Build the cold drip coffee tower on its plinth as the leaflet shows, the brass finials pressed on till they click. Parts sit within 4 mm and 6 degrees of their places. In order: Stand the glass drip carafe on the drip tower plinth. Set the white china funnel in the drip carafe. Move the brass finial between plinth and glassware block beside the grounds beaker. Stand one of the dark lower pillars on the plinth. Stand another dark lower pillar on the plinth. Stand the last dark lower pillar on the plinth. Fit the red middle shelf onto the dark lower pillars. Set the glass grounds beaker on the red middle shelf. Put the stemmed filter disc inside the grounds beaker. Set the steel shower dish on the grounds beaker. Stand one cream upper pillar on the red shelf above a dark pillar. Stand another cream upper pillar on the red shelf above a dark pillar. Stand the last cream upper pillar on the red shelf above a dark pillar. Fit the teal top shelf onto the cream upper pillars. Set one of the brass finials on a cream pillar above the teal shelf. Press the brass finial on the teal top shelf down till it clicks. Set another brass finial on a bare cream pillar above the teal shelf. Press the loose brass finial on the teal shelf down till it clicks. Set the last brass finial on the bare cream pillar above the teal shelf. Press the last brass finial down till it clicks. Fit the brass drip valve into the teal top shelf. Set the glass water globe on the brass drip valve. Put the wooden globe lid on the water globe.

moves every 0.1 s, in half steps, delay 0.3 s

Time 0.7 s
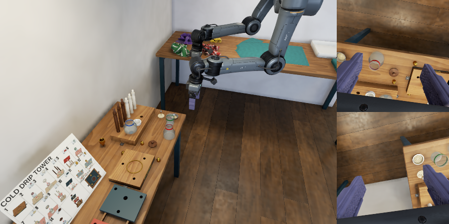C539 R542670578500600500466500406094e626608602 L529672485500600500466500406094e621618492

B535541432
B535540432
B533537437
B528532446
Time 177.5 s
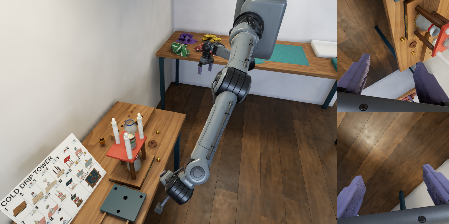C539 R572715648500600500415500447094e623662578 L497690377486577562435445552072e548591397

hold
L498502504500498500500
L493506508503492500500
L485512514507482502500
L474520522512472503500
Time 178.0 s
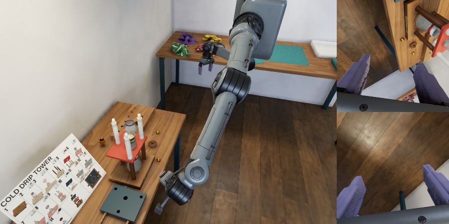C539 R572715649500600500415500447094e623662578 L497690377486577563435445552072e548591398

L466524528518462501500
L456524534524454502500
L447524536528446501500
L438520538536440500500
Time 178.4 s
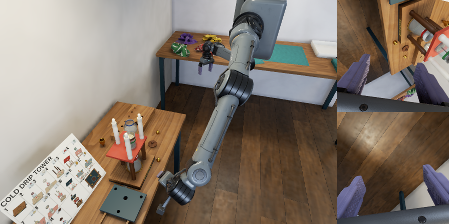C539 R572715648500600500415500447094e623662578 L494693380477573564429442540072e550594397

L434516536544434499500
L430510531553430497500
L429502522559428495500
L431498512566428494500
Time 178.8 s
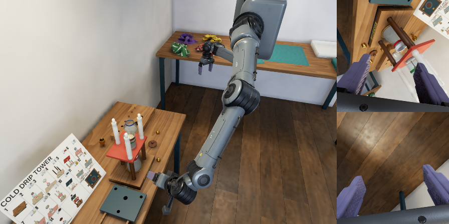C539 R572715648500600500415500447094e623662578 L482698388450558564422438496072e558604398

L438494502575428495500
L450494493582430495500
L461496485586434497500
L473500478587438498500e530570558
